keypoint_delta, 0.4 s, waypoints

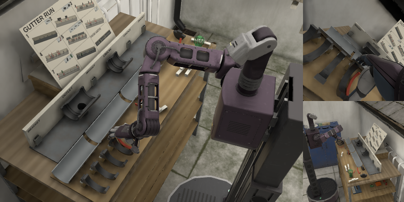R -89 1034 674, -2 100 1, -87 -2 49, 81, tips 13 -23 96, 18 102 97, 3 102 98, -11 102 95, -23 98 78. Base. Camera 1116, 1 75 66, 100 -2 0

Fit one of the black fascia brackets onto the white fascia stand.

R501506500499500500499500500t500502502i500493504m500494504r500494504l500494504
